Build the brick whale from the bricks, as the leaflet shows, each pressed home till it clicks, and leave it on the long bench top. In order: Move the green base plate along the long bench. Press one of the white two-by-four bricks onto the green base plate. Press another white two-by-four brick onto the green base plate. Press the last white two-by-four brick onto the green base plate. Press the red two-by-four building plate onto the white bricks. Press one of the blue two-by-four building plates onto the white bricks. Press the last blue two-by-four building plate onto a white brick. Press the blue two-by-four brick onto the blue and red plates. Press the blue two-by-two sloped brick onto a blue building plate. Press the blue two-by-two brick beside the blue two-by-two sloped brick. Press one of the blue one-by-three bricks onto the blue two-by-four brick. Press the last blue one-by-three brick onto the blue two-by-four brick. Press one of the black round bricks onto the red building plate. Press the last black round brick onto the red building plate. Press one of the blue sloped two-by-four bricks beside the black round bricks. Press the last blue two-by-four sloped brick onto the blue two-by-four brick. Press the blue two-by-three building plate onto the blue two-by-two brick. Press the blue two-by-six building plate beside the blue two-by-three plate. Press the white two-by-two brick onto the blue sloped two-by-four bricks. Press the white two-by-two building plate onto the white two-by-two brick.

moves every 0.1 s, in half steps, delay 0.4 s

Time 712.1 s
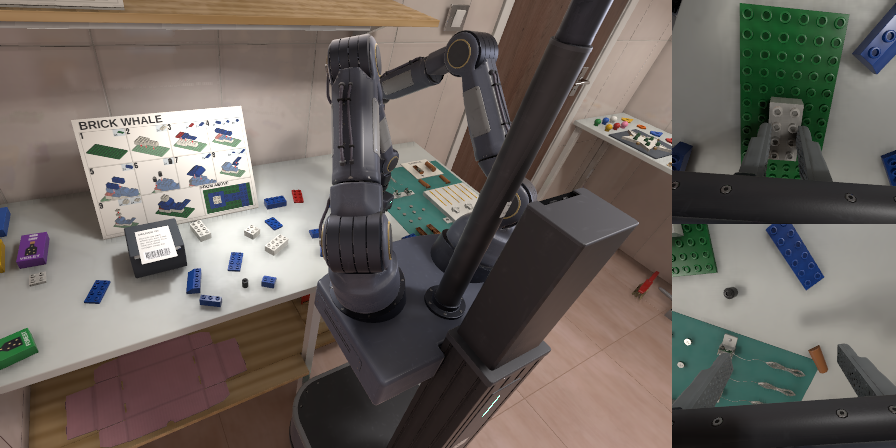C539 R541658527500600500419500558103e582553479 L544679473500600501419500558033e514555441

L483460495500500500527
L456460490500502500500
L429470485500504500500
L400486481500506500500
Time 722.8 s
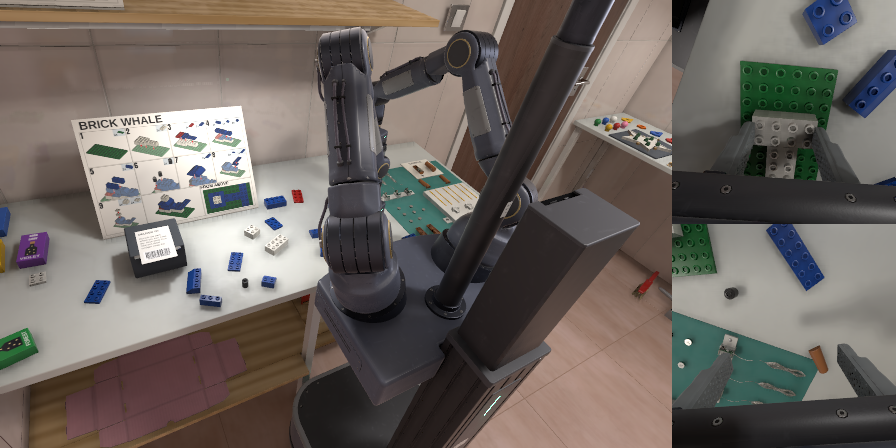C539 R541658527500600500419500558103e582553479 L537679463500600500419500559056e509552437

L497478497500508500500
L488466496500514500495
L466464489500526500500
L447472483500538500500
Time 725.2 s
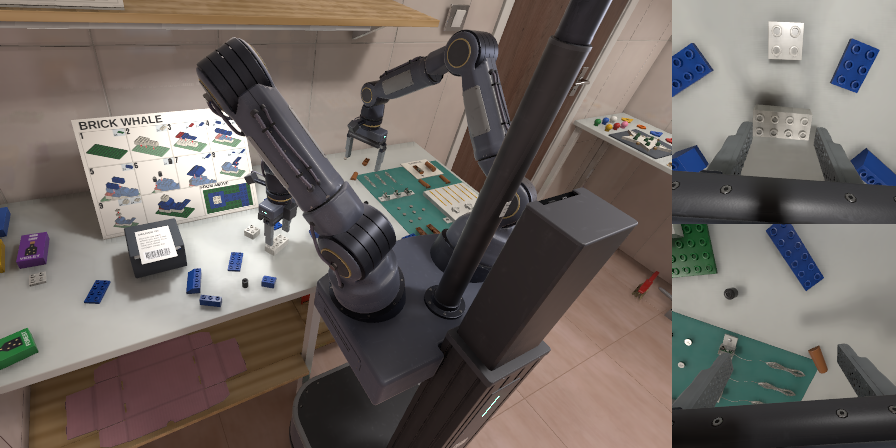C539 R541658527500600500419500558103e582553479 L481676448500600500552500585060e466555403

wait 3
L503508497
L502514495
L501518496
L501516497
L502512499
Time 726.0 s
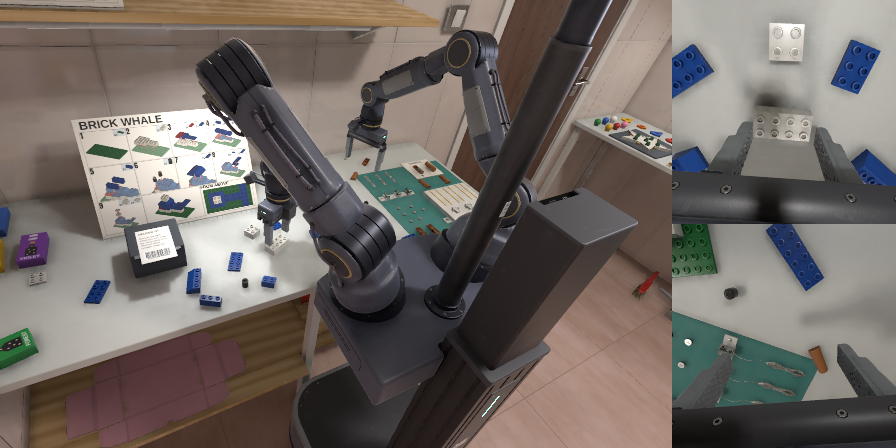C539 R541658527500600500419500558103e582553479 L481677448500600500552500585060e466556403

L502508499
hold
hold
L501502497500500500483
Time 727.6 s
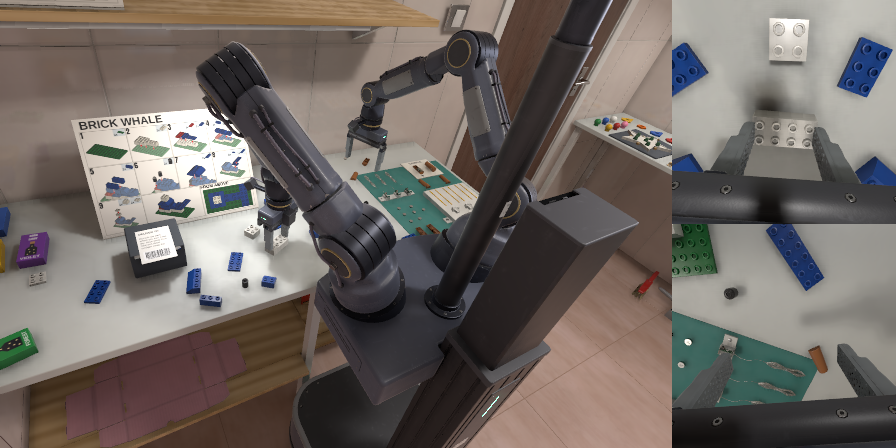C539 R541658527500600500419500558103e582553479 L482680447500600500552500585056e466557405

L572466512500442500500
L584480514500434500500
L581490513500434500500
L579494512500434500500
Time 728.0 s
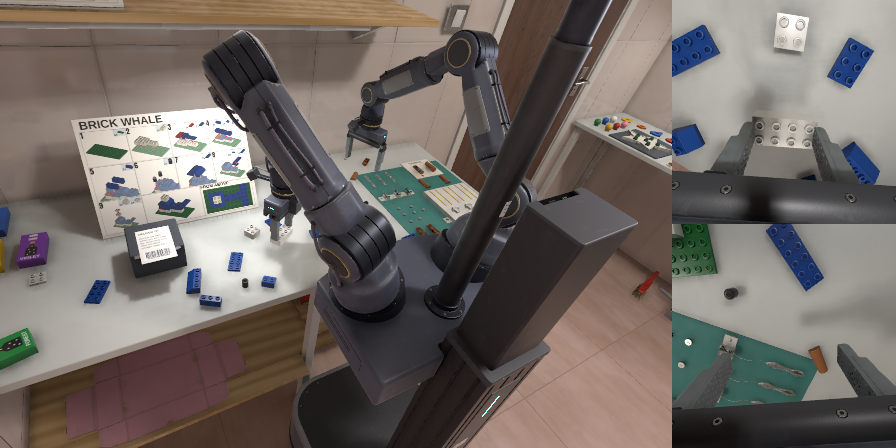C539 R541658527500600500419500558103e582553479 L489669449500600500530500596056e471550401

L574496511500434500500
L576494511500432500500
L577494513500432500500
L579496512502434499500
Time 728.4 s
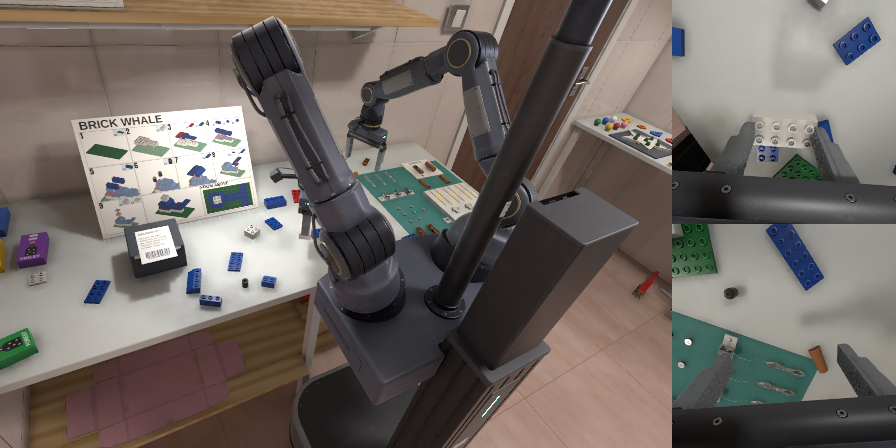C539 R541658527500600500419500558103e582553479 L506667452499600500483500598056e481546409

L581502513501436497500
L572512510499446498500
L558520509500458500500
L536526506500472500500e533514539
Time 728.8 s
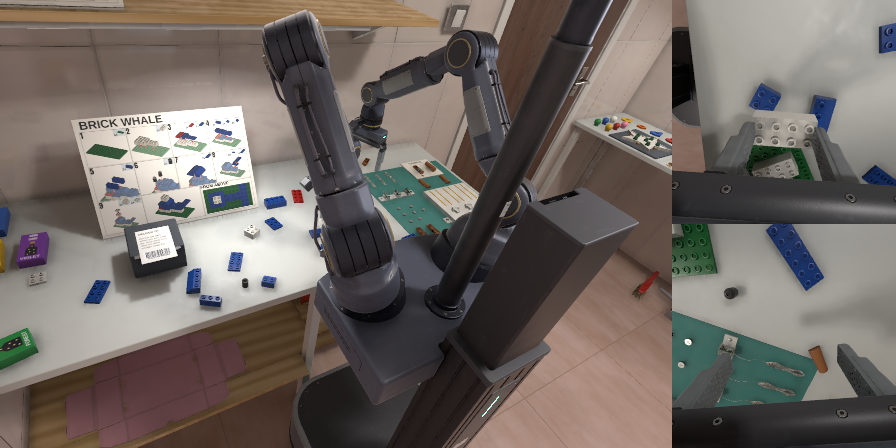C539 R541658527500600500419500558103e582553479 L522666455499600500439499579056e492544417

L517526500500484500500e515516531
L504518499
L502508499502498499500
hold
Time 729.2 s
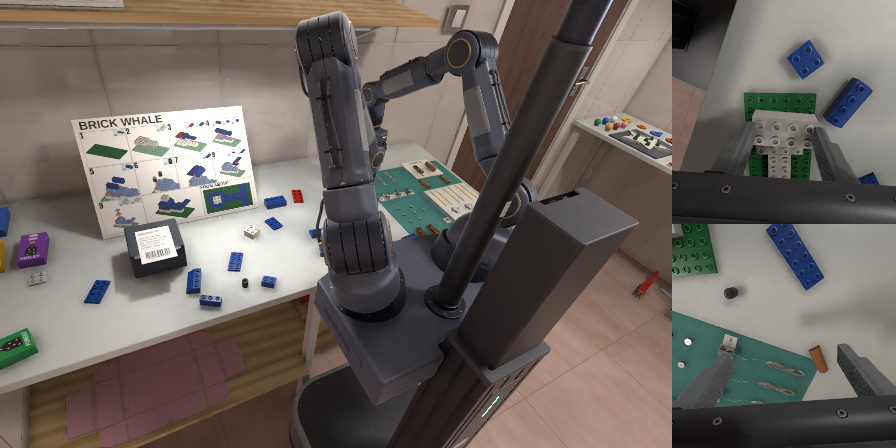C539 R541658527500600500419500558103e582553479 L532670457499600499420500560056e502546426

hold
hold
hold
hold
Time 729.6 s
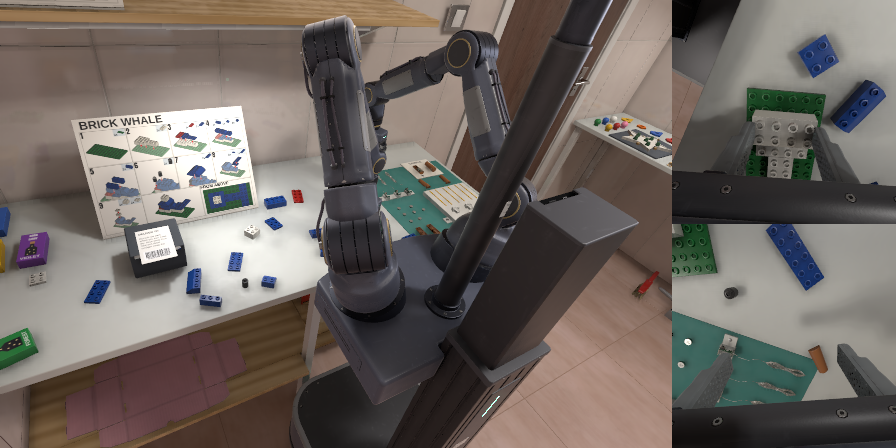C539 R541658527500600500419500558103e582553479 L533672457500600500419500558056e503547428

L499498498
hold
L499500496
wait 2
L500504500
L500512500
L502516499
L502516499
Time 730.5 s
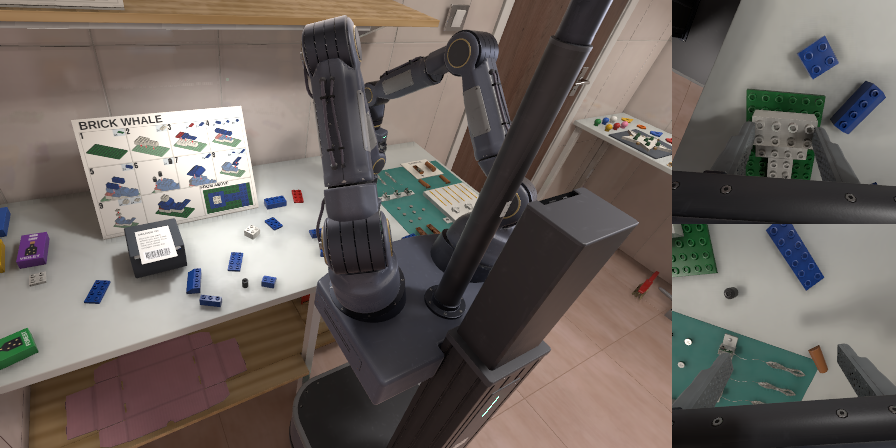C539 R541658527500600500419500558103e582553479 L532672456500600500419500558056e503547428

L502514499
L502514499
L500512500
L500510500
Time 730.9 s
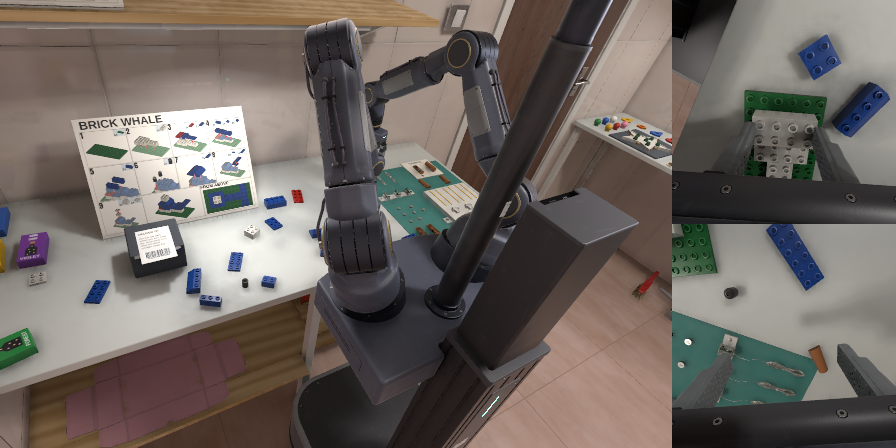C539 R541658527500600500419500558103e582553479 L532675457500600500419500558056e504548431

L501508497
L501508497
L501512497
L501514497
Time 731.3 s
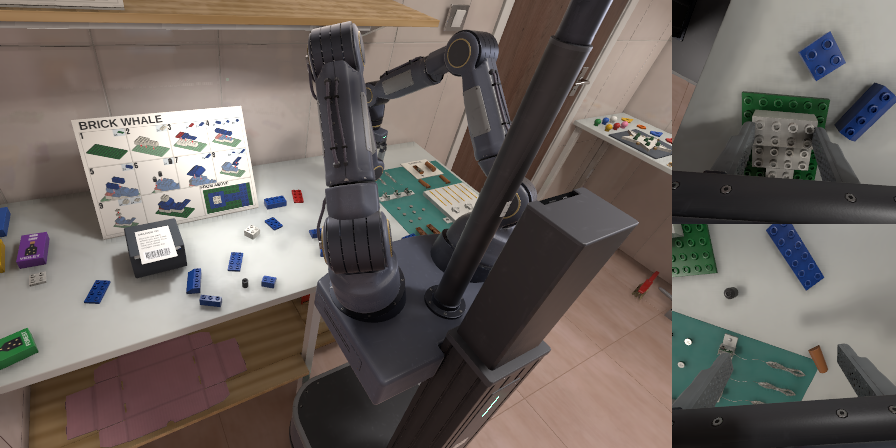C539 R541658527500600500419500558103e582553479 L533678457500600500419500558056e506550433

L501518497
L501518496
L501520496
L501524496
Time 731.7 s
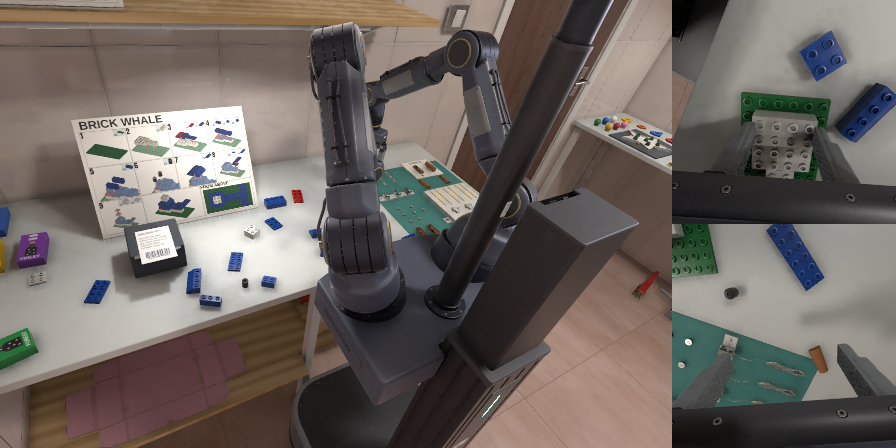C539 R541658527500600500419500558103e582553479 L533679457499600500419499558056e506550434

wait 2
L501512496498500501510
L501500497498500501509
L501498497
L501496497
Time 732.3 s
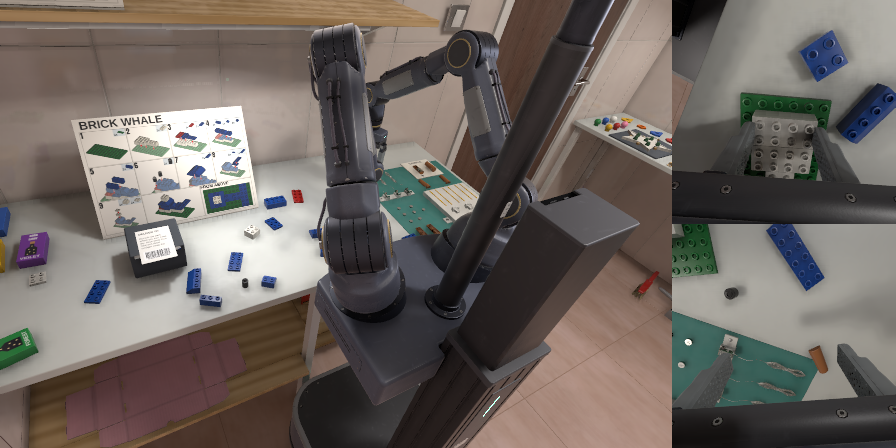C539 R541658527500600500419500558103e582553479 L533679457500600501419499558056e506550434

hold
R499500496500500500460 L499490498
R481506490500506500460 L499472498500496500500
R458514483500514500460 L497448497502490499495
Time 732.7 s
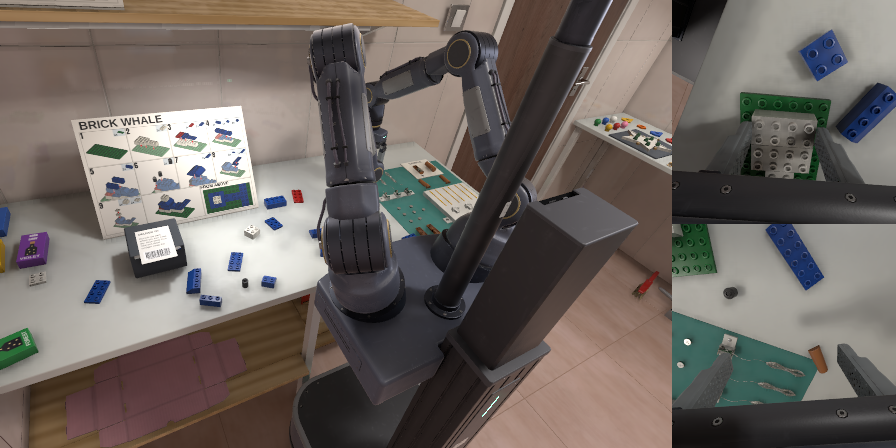C539 R541658527500600500419500558103e582553479 L533679457499600500419500559065e506551434

R430524472500526500461 L490430495502484499500
R409534465500536500500 L480422492500480500500
R393540458502548499500 L464442488498478501500
R388542455503554501500 L447468483500478500500
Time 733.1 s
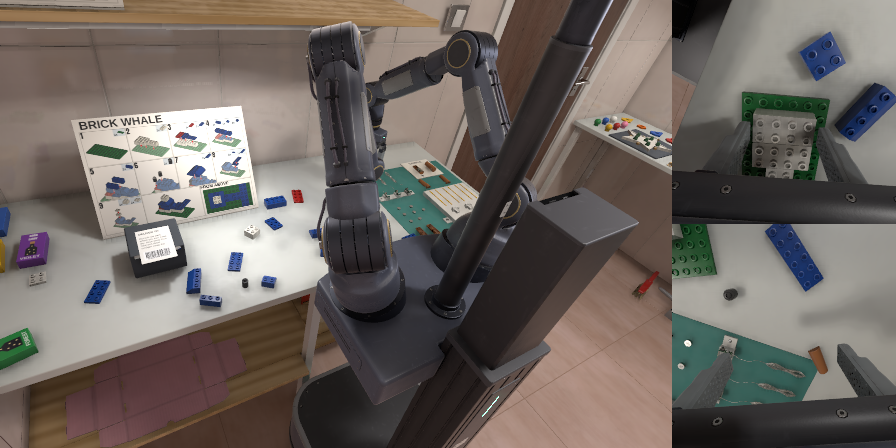C539 R537659526500600500422500562085e579554479 L532673457500600500417500556060e504547429

R389540457501554502500 L420488473500474500500
R401536461501548502500 L402496463500466500500
R414530467501538502500 L388498453500458500500
R428526473501530502500 L382496449500454500500
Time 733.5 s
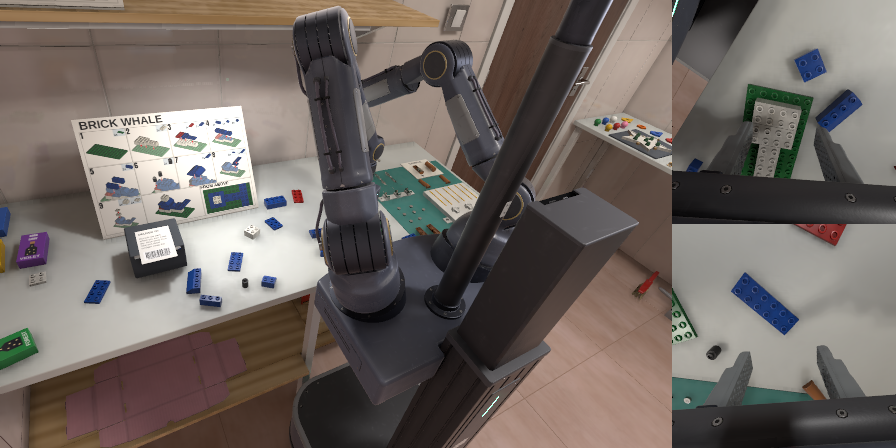C539 R518666518501600500441501581062e561563474 L527662455500600500410500544060e498541415

R450518480500520500500 L379498448500450500500
R465512485500512500500 L377498447498448501500
R482506492501506502500 L379498448499448503500
R492502496 L381496447499446503500
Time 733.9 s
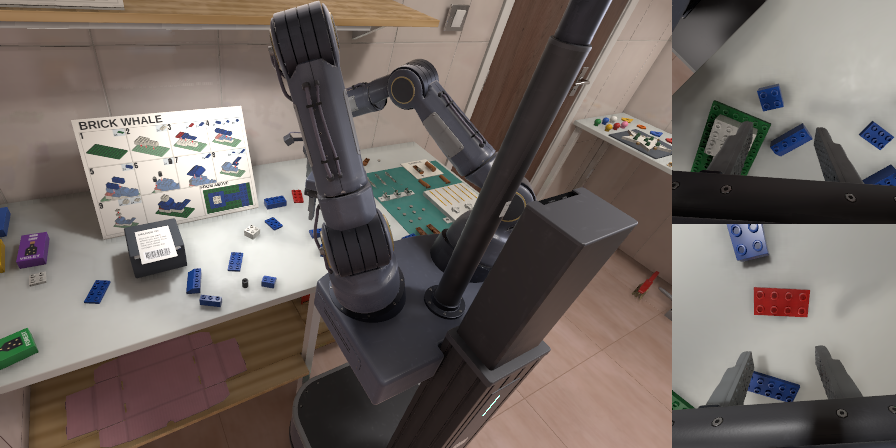C539 R496674510500600500472500596061e548574468 L502661446500600500401500515060e490539401

L379496448501444502500
R502498499500500500500 L379496448501444502500
L381498447500444500500
L379498448498444501500
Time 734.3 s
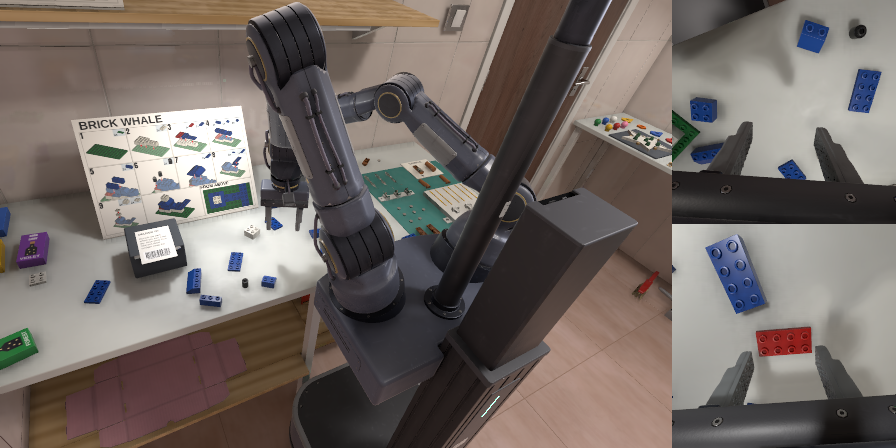C539 R491676508500600500478500598061e545578467 L479660436500600500402500481060e486538389

L378498446498444501500
L382496449501446502500
L382496449501446502500
L381496447499448503500
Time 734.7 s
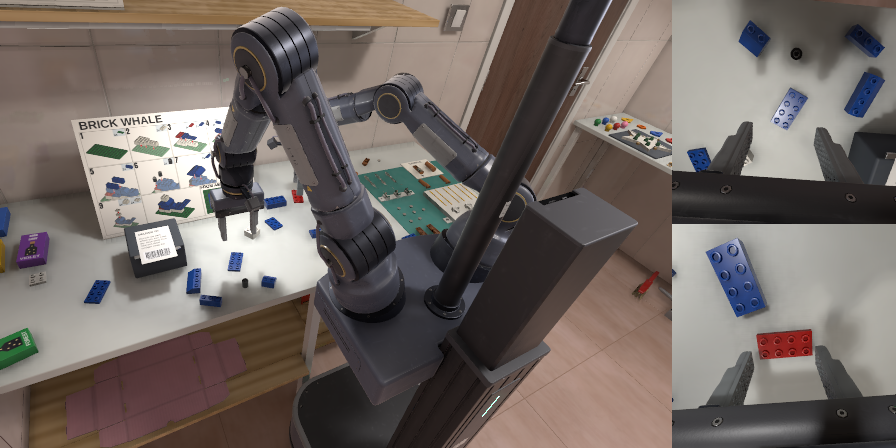C539 R491676508500600500478500598061e545578467 L454660425501600500418501443060e482540386

L378496446499448503500
L384498448500452500500
L382502449500454500500
L384508448501456502500
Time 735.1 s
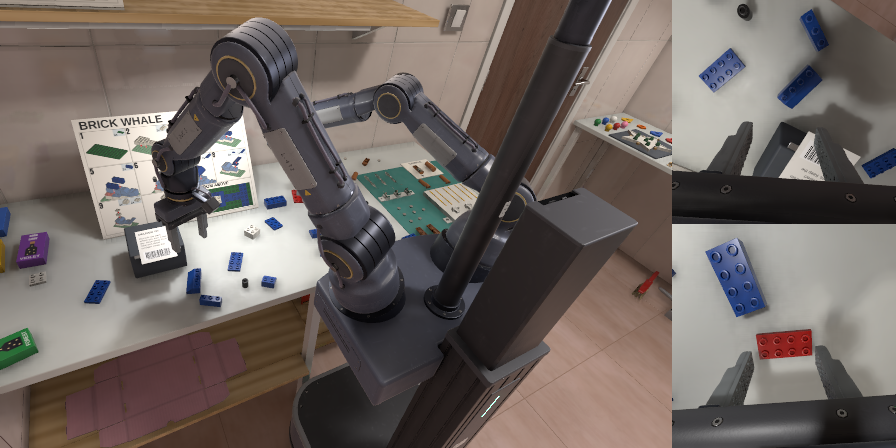C539 R491676508500600500478500598061e545578467 L428660414501600500446500416060e474545387

L399526456501462502500
L414544463501468502500
L442558476499476503500
L467558484499482503500
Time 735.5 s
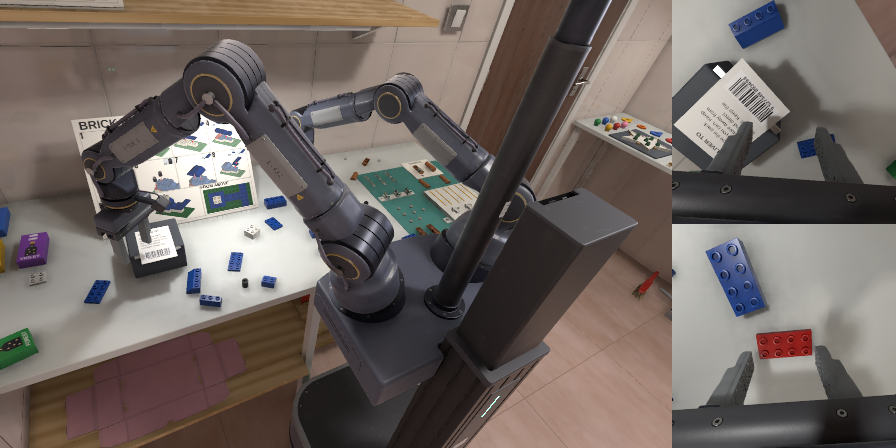C539 R491676508500600500478500598061e545578467 L399660401501600500482500402060e462556389

L487548494501486502500
L497532497501490502500
L500518500
hold
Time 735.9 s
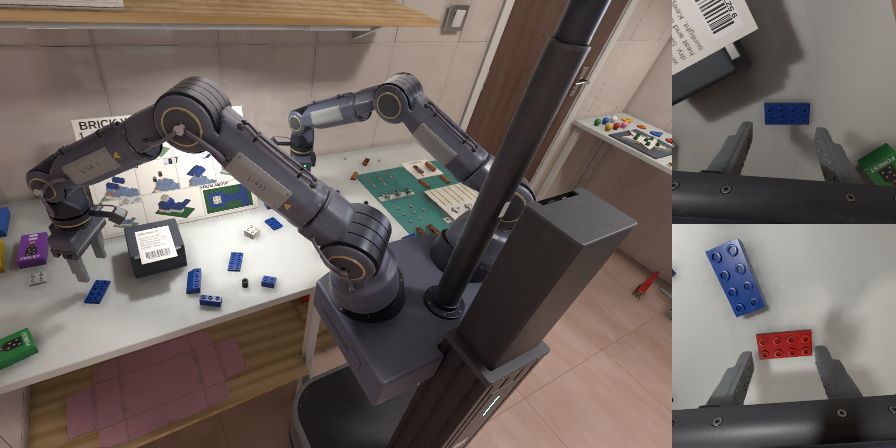C539 R491676508500600500478500598061e545578467 L386670396501600500500500400060e452570390

hold
hold
hold
hold
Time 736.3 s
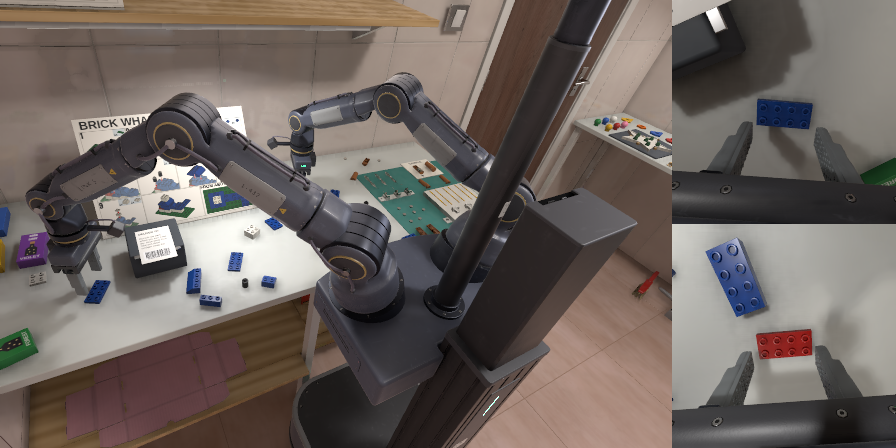C539 R491676508500600500478500598061e545578467 L385677395500600500506500400060e450573390

hold
L504498501
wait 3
R502506499
R503516501
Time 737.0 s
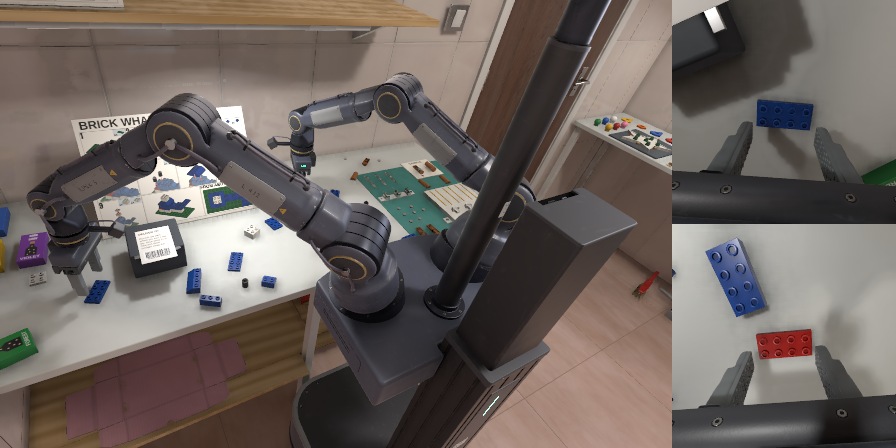C539 R491676508500600500478500598061e545578467 L385677395500600500506500400060e450573390

R504524501
R504526501
R504524499
R502518499
R502512499
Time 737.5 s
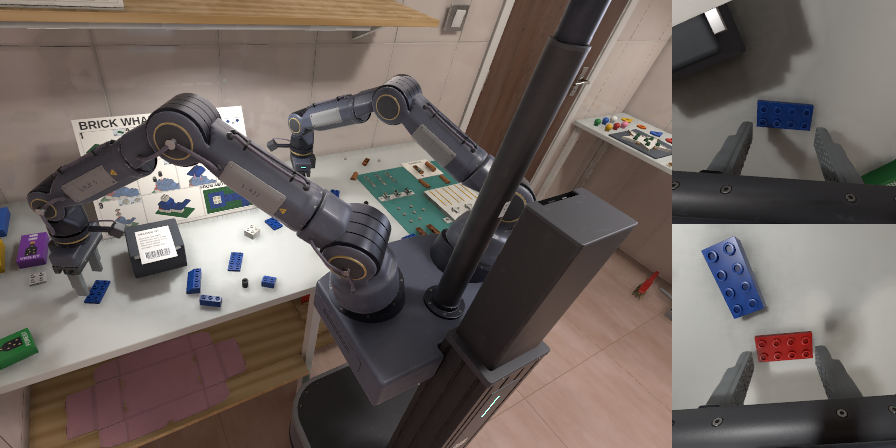C539 R491679508500600500478500598061e545580468 L385677395500600500506500400060e450573390

R502510499
hold
R503504497500500500483
hold
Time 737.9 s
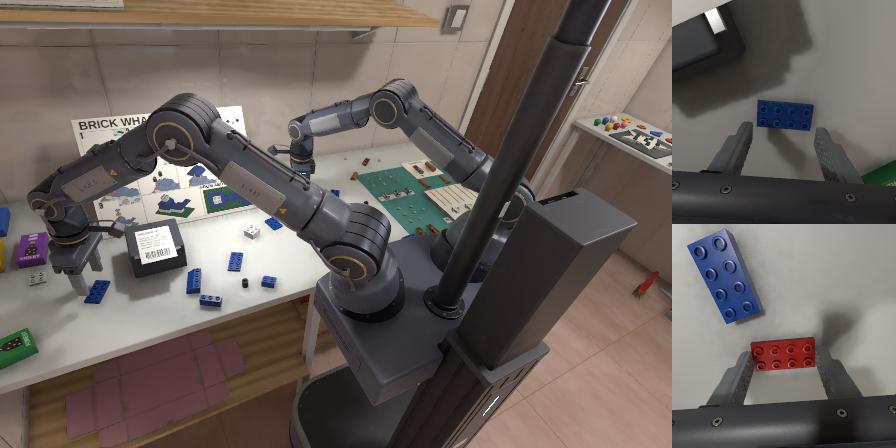C539 R491684509500600500478500598061e544583468 L385677395500600500506500400060e450573390

hold
hold
hold
hold
hold
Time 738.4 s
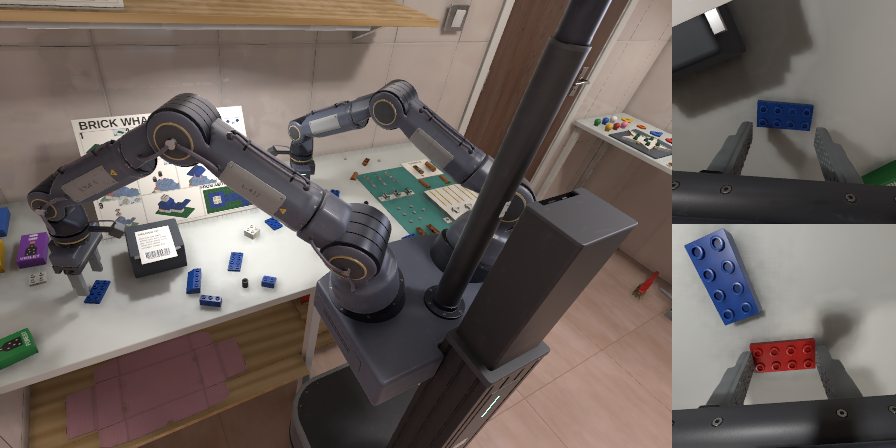C539 R491684509500600500478500598057e544583468 L385677395500600500506500400060e450573391

hold
R504486499
R505468496500498500500
R514448484500492500500 L504496499
R528444466500486500500
R550452439500476500500e535418473
R568468416500470500500e543414467
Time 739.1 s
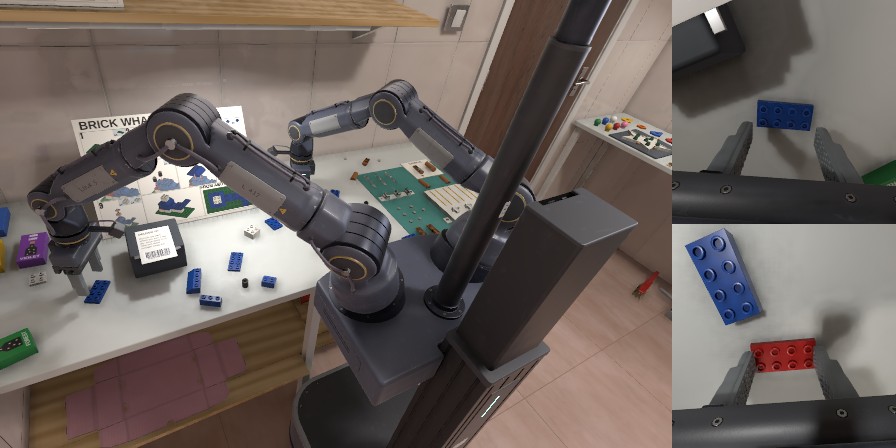C539 R491682508500600500478500598057e544581468 L385677395500600500506500400060e450573391

R579478401500462500500
R587484394499456498500
R587486394499456498500
R585488395499456498500
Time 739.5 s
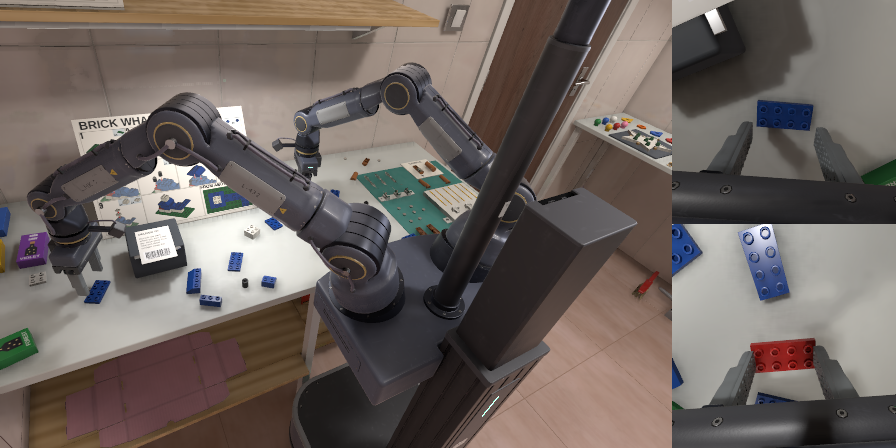C539 R498673499500600500465500594057e552564462 L385676395500600500506500400060e450573390

R581490401499460498500
R576494409499466498500
R565506421498474501500
R549518440498480501500
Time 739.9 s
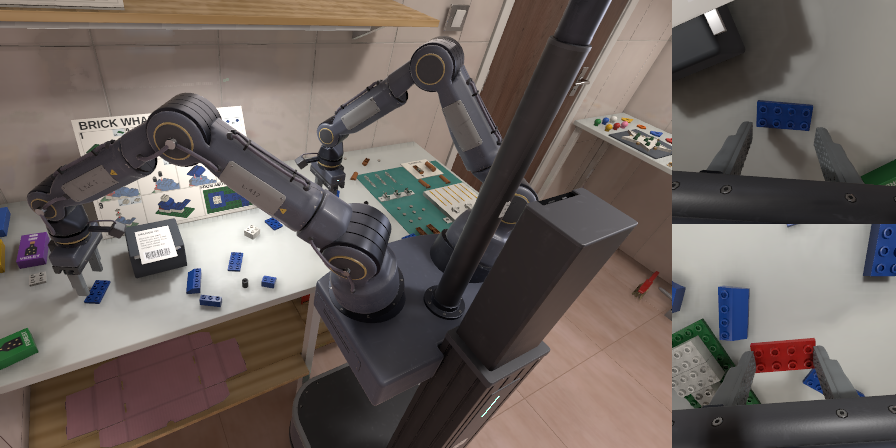C539 R516669478500600501439499579057e562549453 L385676395500600500506500400060e450573390

R530526466499488498500
R515528484500494500500
R506520494500498500500
hold
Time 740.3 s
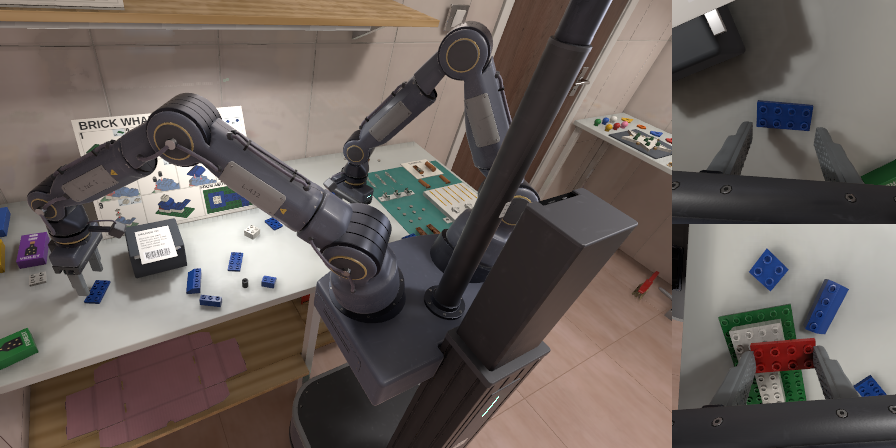C539 R530670460499600500422499563057e568543447 L385676395500600500506500400060e450573391

R502500499
hold
hold
R503506501500498500500 L506506500
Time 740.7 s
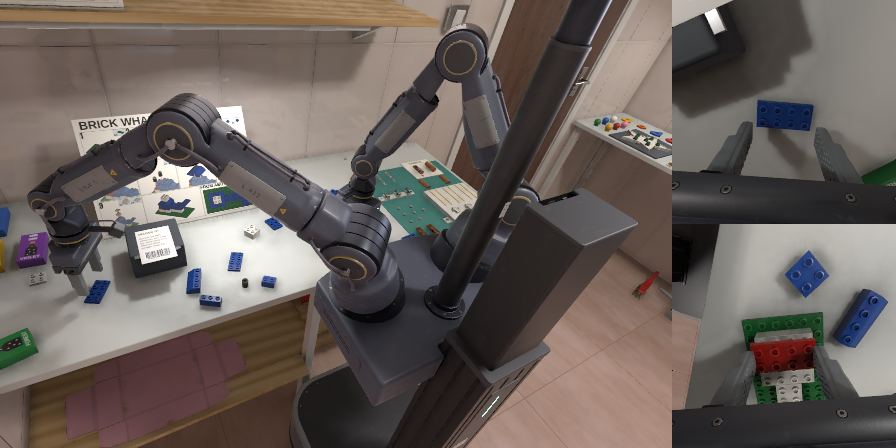C539 R533674457500600500419500559057e566545447 L385677395500600500506500400060e450573391

R503510501 L511514500
R503512501 L511522500
R502510499 L506524500
R502508499 L504524499
R502508499 L502518499
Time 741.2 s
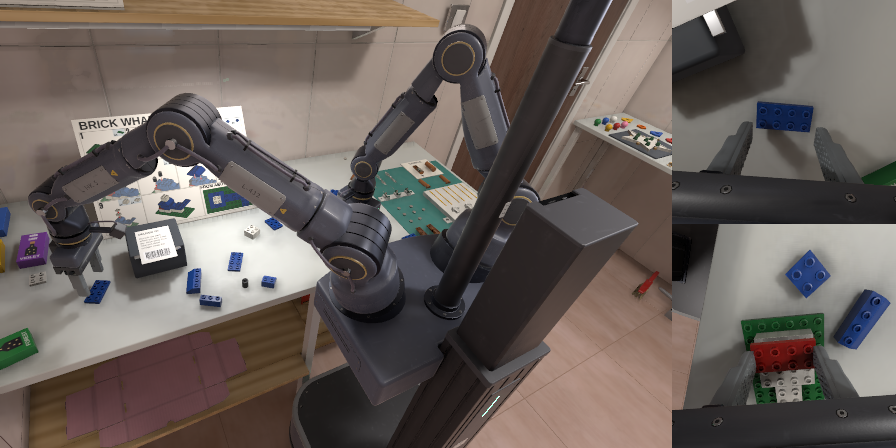C539 R533676457500600500419500558057e565546447 L386679395500600500506500400060e450573391

R502512499 L502512499
R502516499 L502506499500500500483
R502520499
R502522499
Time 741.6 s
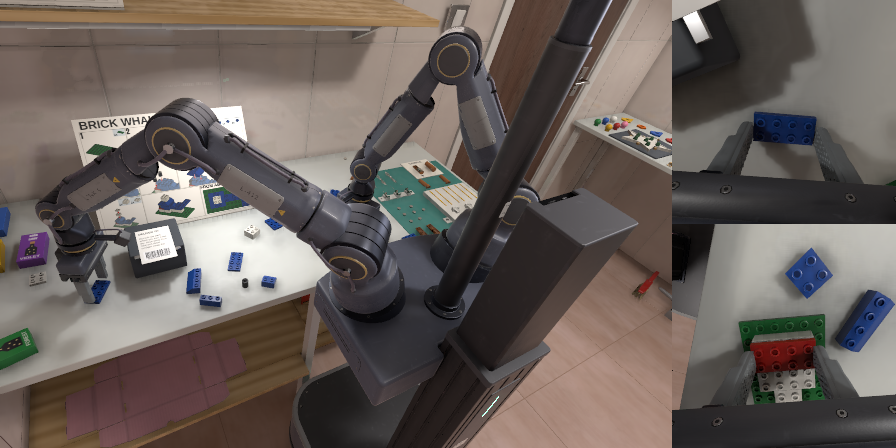C539 R533677457500600500419500558057e563547447 L387684395500600500506500400060e449576391

R502522499
R502526499
hold
hold
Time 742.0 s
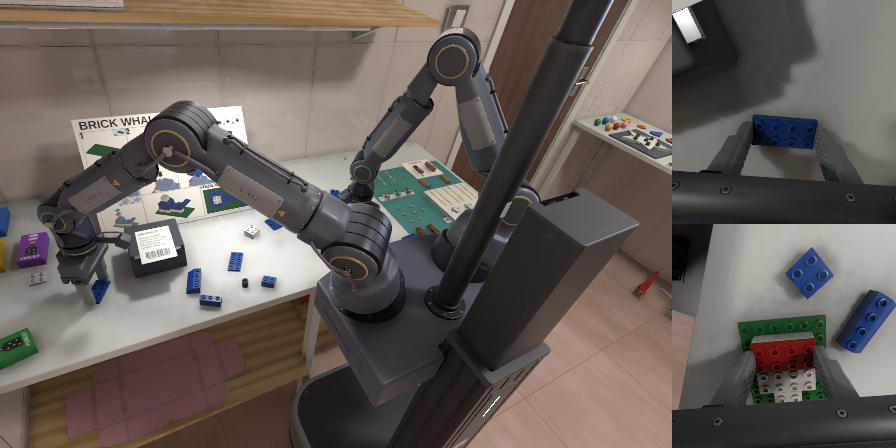C539 R533678457500600500419500558057e563547448 L387684395500600500506500400056e448577391

R502512499500500500510 L503482501
R502500499500500500509 L504462499
R502498499 L514444486500498500500
L532444469500494500500
R504496499 L554458449500490500500
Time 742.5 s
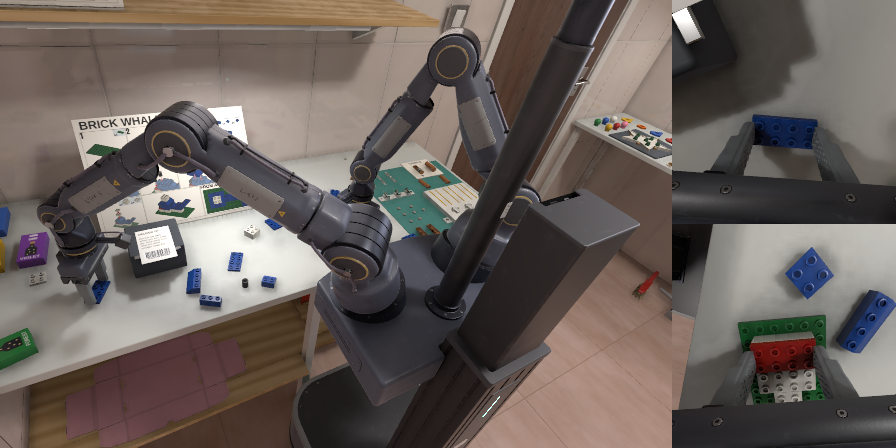C539 R533678457500600500419500558057e563547448 L387682396500600500506500400056e448576391

R504492499 L573474437500488500500
R507474502 L592488454500488500500
R517458507e543472506 L608492482500486500500
R545450520e565464515 L619492519500484500500
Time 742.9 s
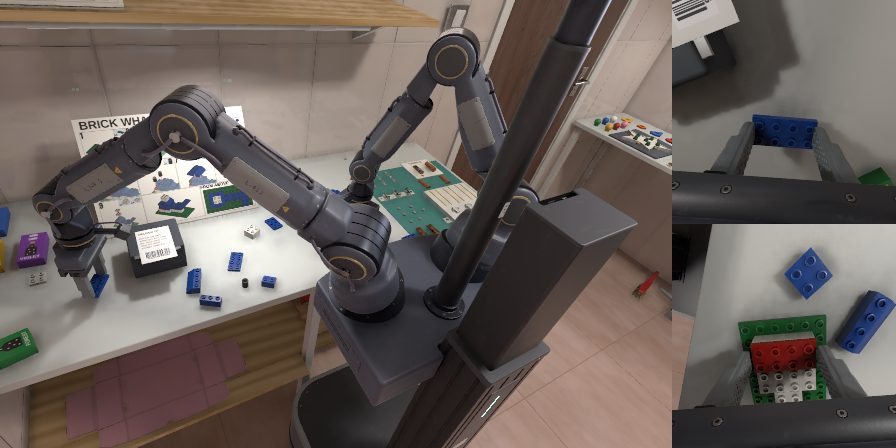C539 R532677457500600500419500558066e563547447 L392673390500600500510500400056e454566387

R574458535e576464522 L623492545499482498500
R598468548e582468526 L622494562499482498500
R613478555 L621494569499480498500
R618484557 L617494571500478500500
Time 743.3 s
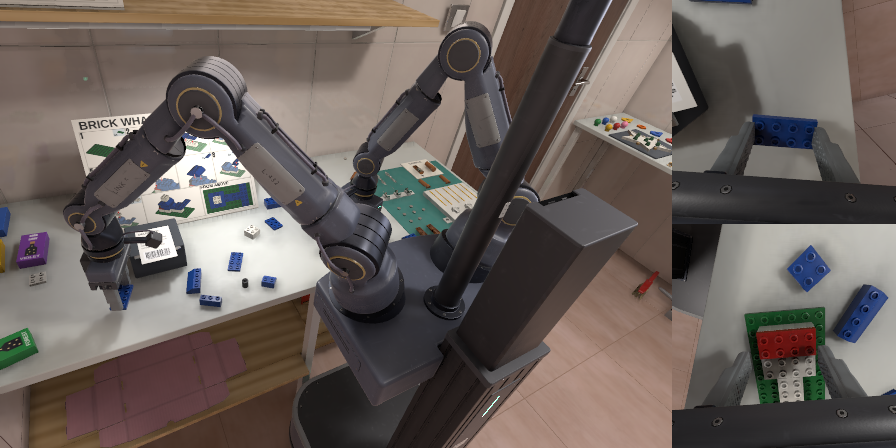C539 R537670459500600500419500558066e572542449 L413671386499600500520501402056e465553384

R621484558 L617494571500478500500
R624484560 L620494574500478500500
R624484560 L619494576502478499500
R618486557 L616494573502478499500
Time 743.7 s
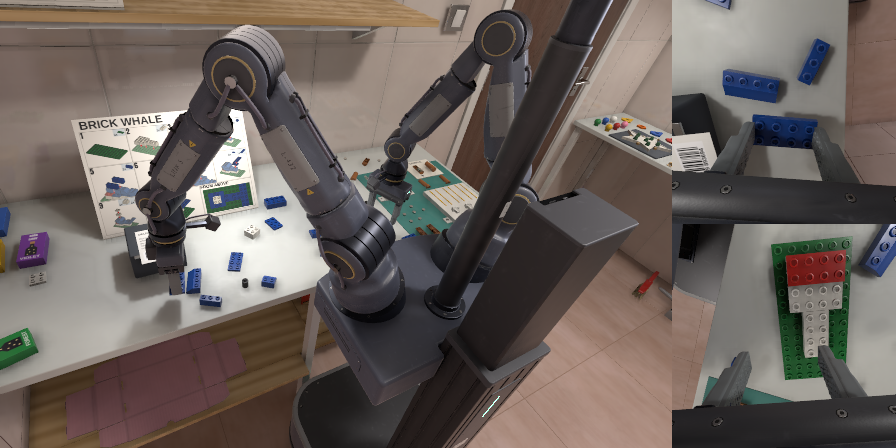C539 R558665470500600500419500558066e590536455 L438670400499600500534500406056e476544389

R621484558 L618494574500476500500e556484544
R609486554 L616494573500478500500e562488548
R601486551 L618494574501478497500e570490553
R581488541 L615494571501478497500e577492553
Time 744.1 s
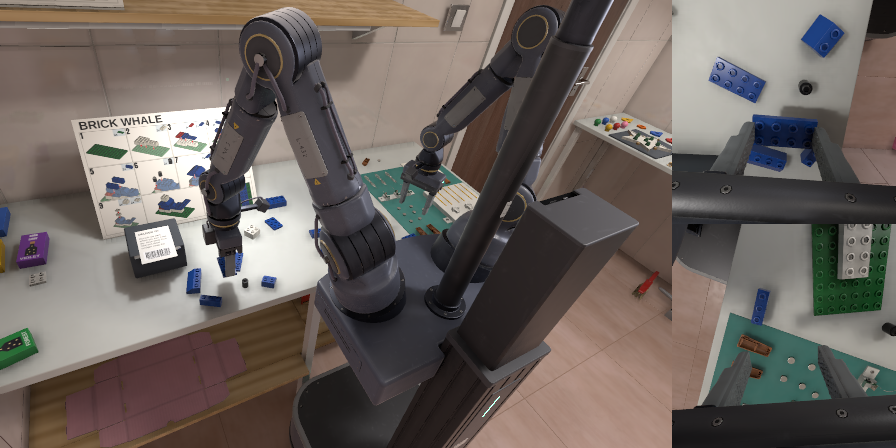C539 R584662483500600500419500558066e611534457 L462669415499600500548500413056e488539397

R565490532 L616494573502478499500e582496551
R546494522 L614494574502480499500e586500543
R531496514 L616494575502480499500e590504538
L616494573501480497500
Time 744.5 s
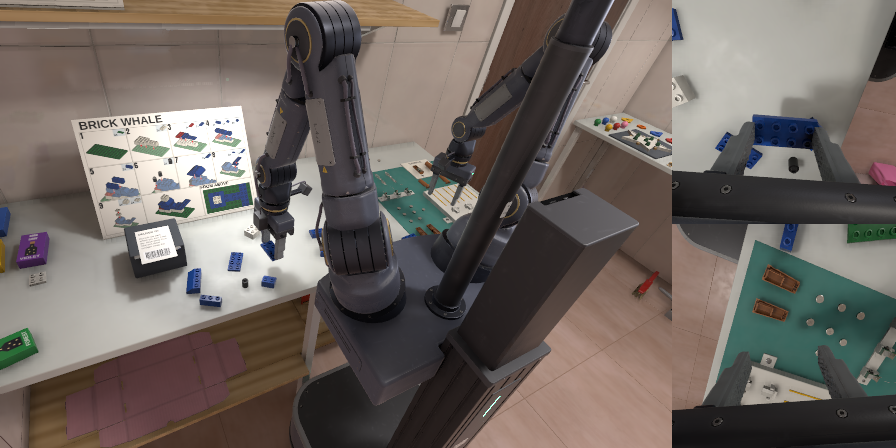C539 R604659493500600500419500558066e624534455 L487668431500600500562500421056e503536408

R504498501 L618494574501482497500
L613496572501484497500
L605500566500486500500
L591510557500488500500
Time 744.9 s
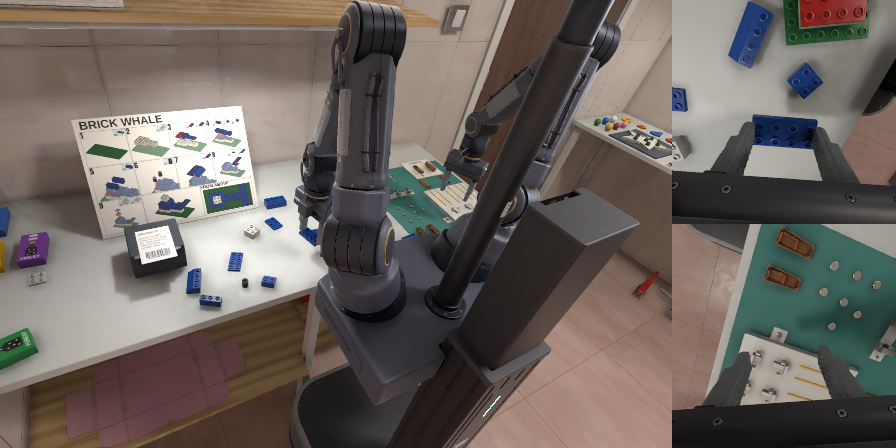C539 R611658497500600500419500559066e627534455 L510667446499600500573501431056e522537417

L571520544501490497500
L541528526
L516528509
L503520501502498499500
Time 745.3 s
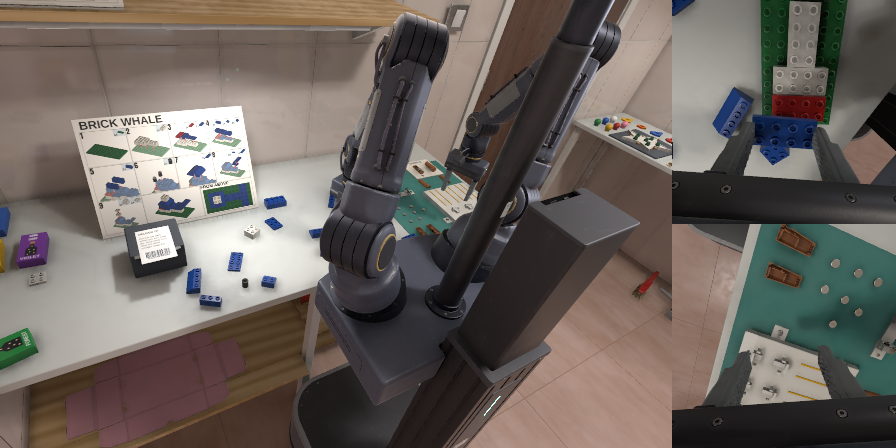C539 R612658497500600500419500558066e627534455 L532668460498600499579501439056e541542422

hold
L499502498500500500500
hold
hold
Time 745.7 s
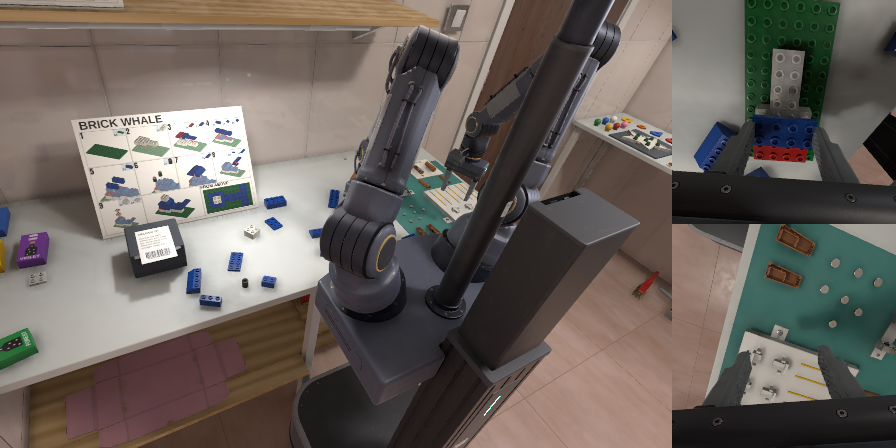C539 R612658497500600500419500558066e626534455 L538673464500600500581500442056e544546427

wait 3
R495498498 L497500497
L496500495
hold
hold
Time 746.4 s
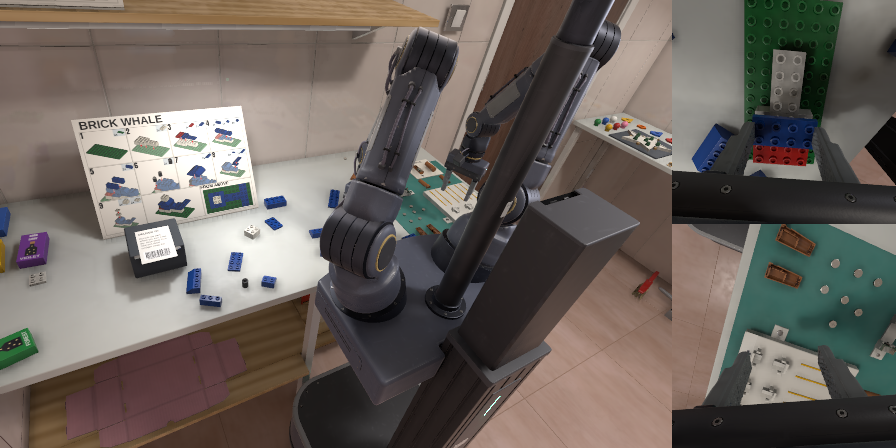C539 R612658497500600500419500559066e627534455 L538674464500600500581500442056e544546427

hold
L499504498
L499510498
L499512498
L499510498
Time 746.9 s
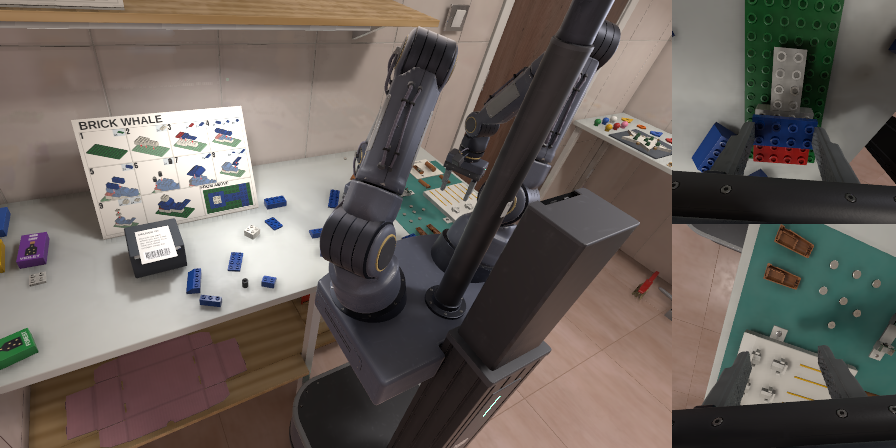C539 R611658497500600500419500558066e626534455 L537674464500600500581500442056e544546427

L499506496
L499504496
L499506498
L497508499
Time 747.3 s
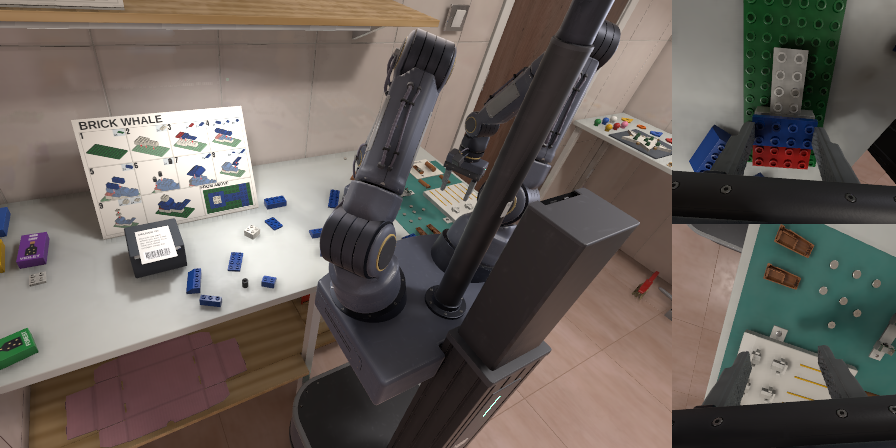C539 R611658497500600500419500558066e626534455 L537676464500600500581500442056e544547429

L497512499
L499516498
L499518498
L499520498
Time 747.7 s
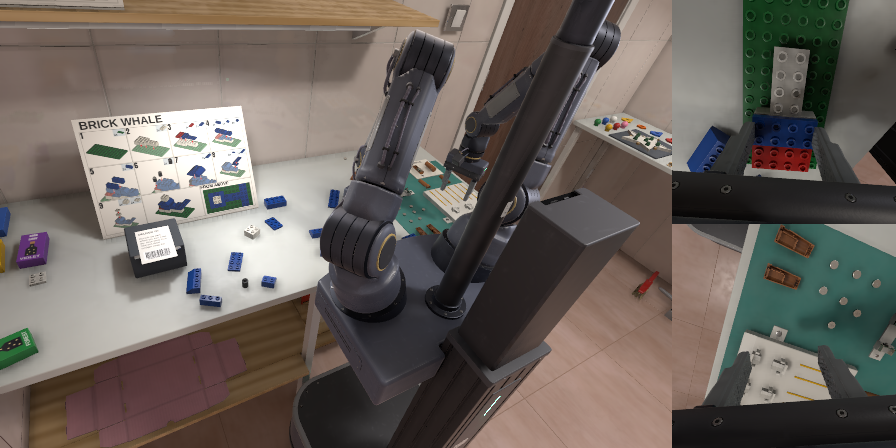C539 R611658497500600500419500558066e626534455 L537677464500600500581500442056e544548430

L499522496
L499526496
hold
hold
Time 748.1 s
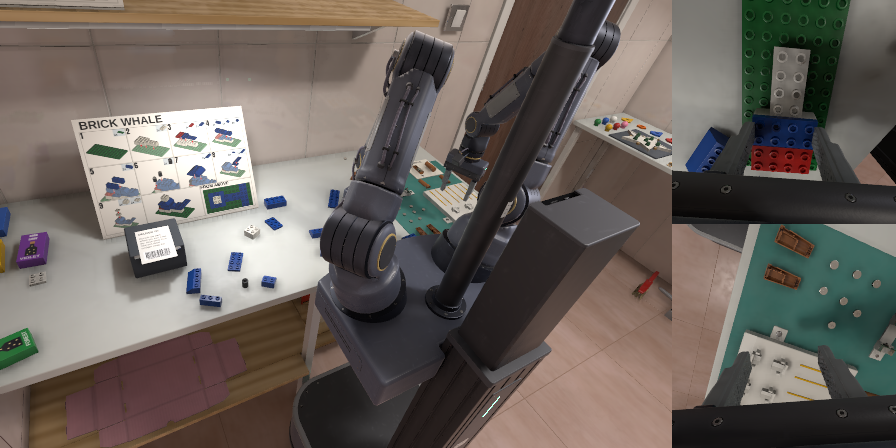C539 R611658497500600500419500558066e626534455 L537678464500600500581500442056e544548431

L499512498500500500510
L499500498500500500509
L499498498
L499496498
hold
L497492497
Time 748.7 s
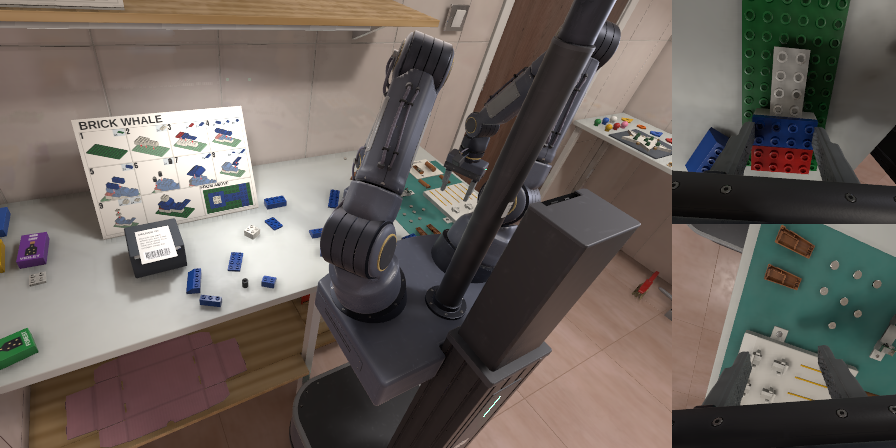C539 R611658497500600500419500558066e626535455 L537678464500600500581500442056e544548430

L494476496500498500500
L487462492500494500463
L463462481500490500500
L436472470500486500500
